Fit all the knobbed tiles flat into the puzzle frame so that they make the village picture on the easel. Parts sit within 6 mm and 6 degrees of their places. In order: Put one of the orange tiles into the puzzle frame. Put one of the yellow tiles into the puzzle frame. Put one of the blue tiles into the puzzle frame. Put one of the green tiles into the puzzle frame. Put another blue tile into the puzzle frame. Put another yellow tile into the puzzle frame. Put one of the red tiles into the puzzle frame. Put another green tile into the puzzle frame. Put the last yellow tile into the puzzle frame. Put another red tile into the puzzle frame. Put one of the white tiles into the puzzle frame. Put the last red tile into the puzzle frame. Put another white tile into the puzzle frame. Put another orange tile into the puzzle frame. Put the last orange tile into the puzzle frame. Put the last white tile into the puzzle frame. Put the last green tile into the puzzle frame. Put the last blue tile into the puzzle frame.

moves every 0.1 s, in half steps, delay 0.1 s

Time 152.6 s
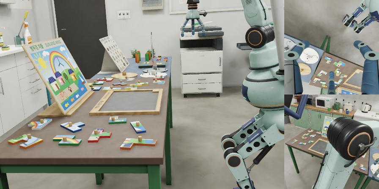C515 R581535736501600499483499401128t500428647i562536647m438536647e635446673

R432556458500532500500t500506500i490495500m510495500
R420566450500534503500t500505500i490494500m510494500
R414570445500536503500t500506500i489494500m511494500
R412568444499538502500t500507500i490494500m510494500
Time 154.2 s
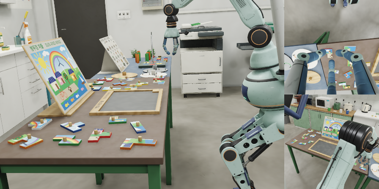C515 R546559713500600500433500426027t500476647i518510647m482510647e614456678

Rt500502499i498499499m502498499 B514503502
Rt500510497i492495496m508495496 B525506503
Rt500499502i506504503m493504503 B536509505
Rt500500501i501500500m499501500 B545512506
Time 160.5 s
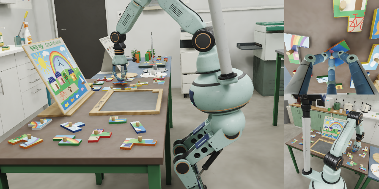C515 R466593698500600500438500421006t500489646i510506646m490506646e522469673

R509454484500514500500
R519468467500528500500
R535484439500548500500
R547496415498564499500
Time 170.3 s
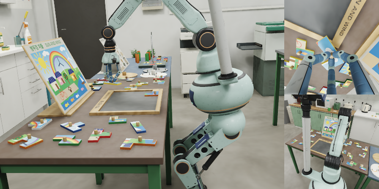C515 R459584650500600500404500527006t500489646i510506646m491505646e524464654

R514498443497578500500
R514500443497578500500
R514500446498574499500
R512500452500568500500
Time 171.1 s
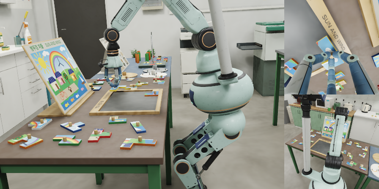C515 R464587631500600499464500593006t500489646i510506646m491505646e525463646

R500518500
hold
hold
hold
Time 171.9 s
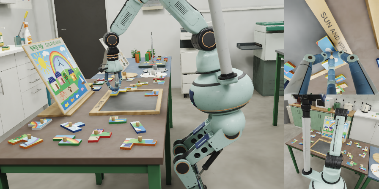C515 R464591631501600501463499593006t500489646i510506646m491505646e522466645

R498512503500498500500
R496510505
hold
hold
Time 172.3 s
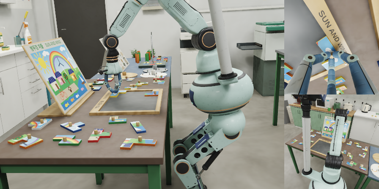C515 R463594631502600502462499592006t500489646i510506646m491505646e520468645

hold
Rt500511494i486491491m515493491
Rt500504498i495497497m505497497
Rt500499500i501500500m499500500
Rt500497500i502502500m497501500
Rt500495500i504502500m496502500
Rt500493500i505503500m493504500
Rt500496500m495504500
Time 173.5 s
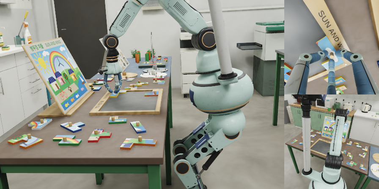C515 R463593631502600502462499592022t500481646i517510646m483509646e520468645

R498470506500506500500
R495472516500516500500
R487482538500540500500
R481494563499562502500
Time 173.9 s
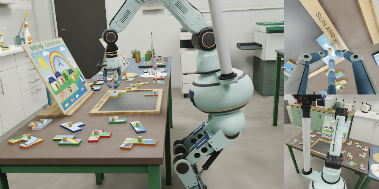C515 R462587634501600502472499596022t500481646i517510646m483509646e523465646

R473500582499576502500
R467500593499584502500
R461500595499586502500
R456500592500582503500
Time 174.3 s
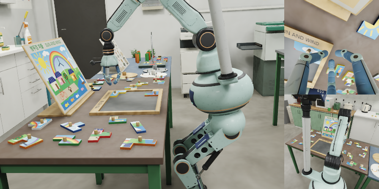C515 R456587652501600500530500595022t500481646i517510646m483509646e521466653

R448500586502566501500
R438500579502548501500
R425500569502526501500
R418500555502508501500
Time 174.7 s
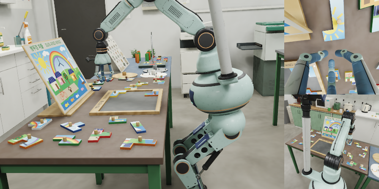C515 R443587670500600499569500572022t500481646i517510646m483509646e515473661

R420500538
R430502521
R453508510
R476514505
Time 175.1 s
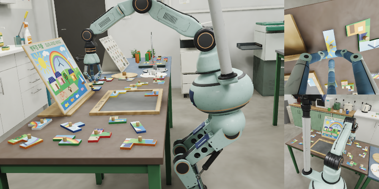C515 R427587678501600500570500571022t500481646i517510646m483509646e505486665

R492514501
R497510500
R500506500
hold
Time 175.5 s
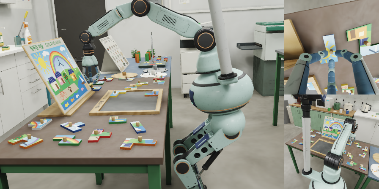C515 R425590678500600500570500571022t500481646i517510646m483509646e502490665

hold
hold
R500504497
R500508497
R498516499
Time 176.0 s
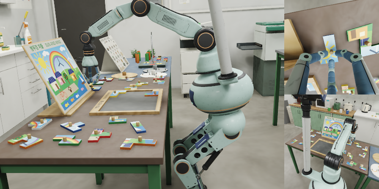C515 R425591678500600500570500571022t500481646i517510646m483509646e502491665

R498520499
R498518499
R500514500
R500510500
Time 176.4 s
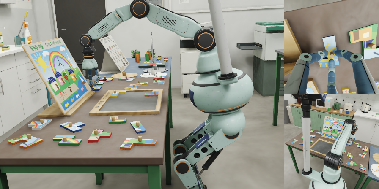C515 R424594678500600500570500571022t500481646i517510646m483509646e501492665

hold
R500500500
hold
Rt500504500i496498500m504498500
hold
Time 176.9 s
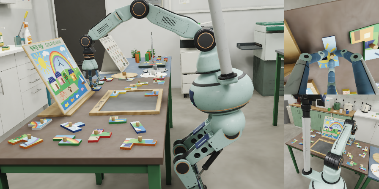C515 R424595678500600500570500571022t500481646i517510646m483509646e501493665

Ri496498500m504498500
Rt500504501i496498500m504498500
Ri496498500m504498500
Rt500504500i496498500m504498500
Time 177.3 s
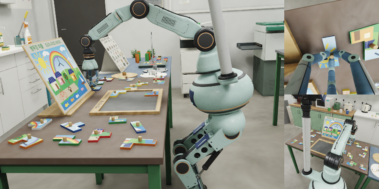C515 R424595678500600500570500571012t500486647i512507647m488507647e501493665

Rt500506500i499500500m501500500
Rt500504498i495497497m505497497
Rt500510495i487492492m513492492
Rt500514491i480488486m520488486
R500498500t500515491i480488486m520488486
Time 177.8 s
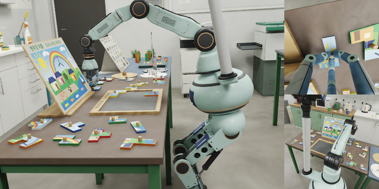C515 R424595678500600500570500571007t500489647i511506646m490506646e501493665

R500492500
R500484500
R500466500
R504452501500498500500m520489487
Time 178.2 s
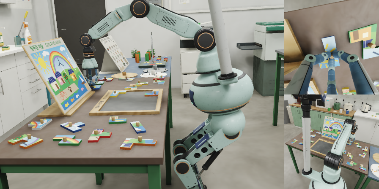C515 R424593678500600500570500571006t500490646i510506646m490506646e502492665

R519454504500486500500
R540468507500470500500
R572482500500452500500
R597494486501434498500
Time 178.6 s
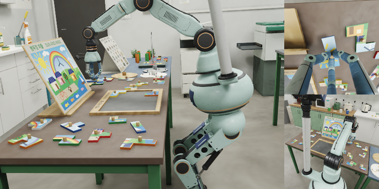C515 R431584678499600500557500582006t500490646i510506646m490506646e507484665

R602498458501424498500
R596500429501422498500
R576500405500422497500
R560500390500422497500
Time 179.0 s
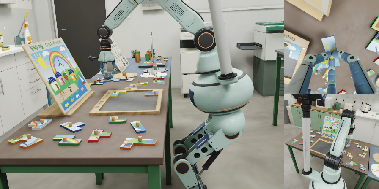C515 R452584667499600501504499600006t500490646i510506646m490506646e519468661

R544500381500422497500
R533500376500422497500
R523500373498422499500
R516500376498424499500
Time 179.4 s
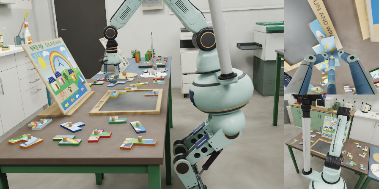C515 R461584644500600501453499588006t500490646i510506646m490506646e525463651

R513500373498424499500
R510500371500422500500
R507500371500422500500
R504500372498422499500
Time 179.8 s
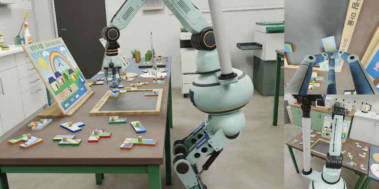C515 R465584613500600501408499539006t500490646i510506646m490506646e526464640

R503502374498422499500
R503502374498422499500
R501500372497422500500
R499500376497424500500
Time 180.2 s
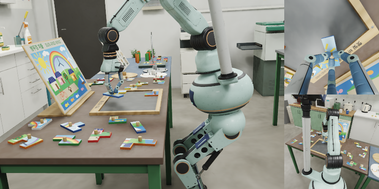C515 R465584585500600501402500481006t500490646i510506646m490506646e523469627

R499500388500428500500i480490487m520490487
R500504411500438500500
R499516443497460500500
R500530473497480500500
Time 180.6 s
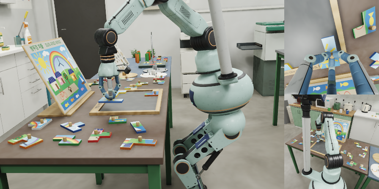C515 R465585563500600501424500435006t500490646i510506646m491506646e521478615

R500530490499492502500
R500524497
R500514500
hold
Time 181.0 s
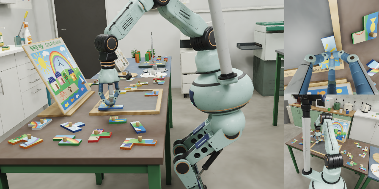C515 R465590561500600500428500431006t500490646i510506646m491506646e520482611

hold
hold
R500500503501506498500
R501502506501510498500
R501504506501508498500
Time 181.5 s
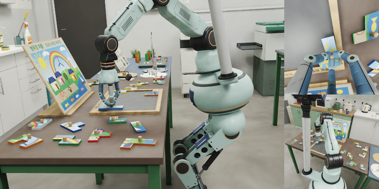C515 R465591561500600500426500432006t500490646i510506646m491506646e519482611

R500504503
R500508500
R498510499
R497510498
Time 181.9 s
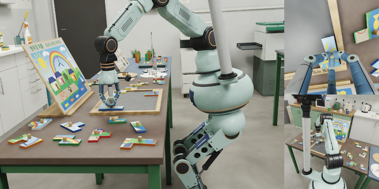C515 R466592562501600501424501435006t500490646i510506646m491506646e519483611

R495510496500498500500
hold
hold
hold
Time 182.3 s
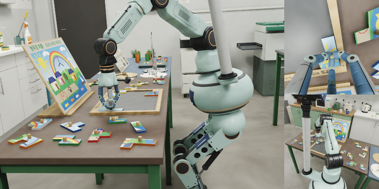C515 R465594561501600501424501434007t500490646i510506646m490506646e518484610

Rt500511494i484492491m515492491
Rt500504498i494497497m505497497
Rt500499500i501500500m499500500
Rt500497500i503502500m498502500
Rt500495500i504502500m496502500
Rt500492500i506503500m494503500
Rt500494500i504502500
Rt500497500i502501500
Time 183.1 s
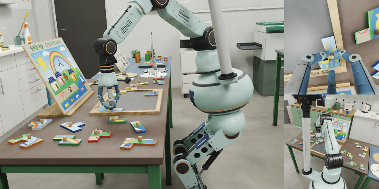C515 R465594561501600501425501434017t500484646i515509646m486508646e518484610

R500498500
R500488500
R501474498
R501468491500502500500
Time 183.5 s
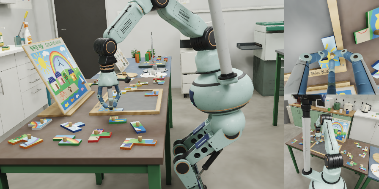C515 R465593561501600501425501434023t500480646i517510646m483510646e518484611

R503470482500506500500
R508482459500514500500
R511496434500520500500
R515502412500526500500
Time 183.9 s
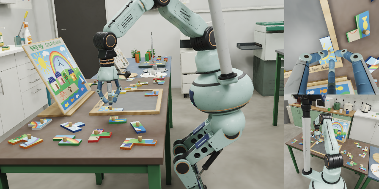C515 R466587556501600501421501439023t500480646i517510646m483510646e520483609

R517502401499528502500
R517500409499526502500
R514502423497522500500
R508508451497516500500
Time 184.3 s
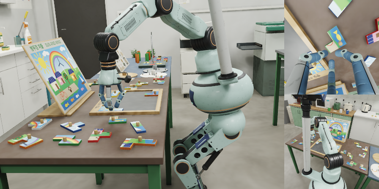C515 R469587536500600501410501456023t500480646i517510646m483510646e521492598

R505512476
R501512491500502500500
R500512497500502500500
hold
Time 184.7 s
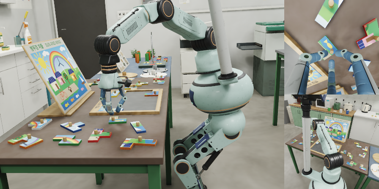C515 R471589529500600500407500462023t500480646i517510646m483510646e522498593

hold
hold
R500504500
R500510500
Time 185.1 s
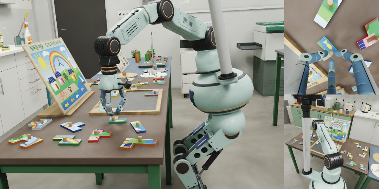C515 R471590529500600500407500463023t500480646i517510646m483510646e522498593

R500516500
R500518500
R500518500
R500516500
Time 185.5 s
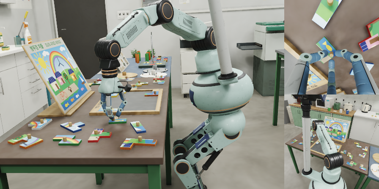C515 R471593529500600500407500463023t500480646i517510646m483510646e521500593

hold
hold
hold
Rt500505500i496498500m504498500
hold
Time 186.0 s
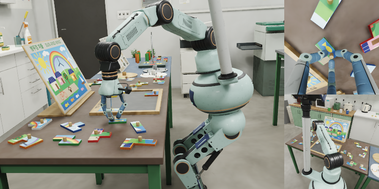C515 R471595529500600500407500463023t500481646i517510646m483510646e521501592

Rt500505500i496498500m504498500
Rt500505500i496498500m504497500
Rt500504500i496498500m504497500
Rt500505500i496498500m504497500
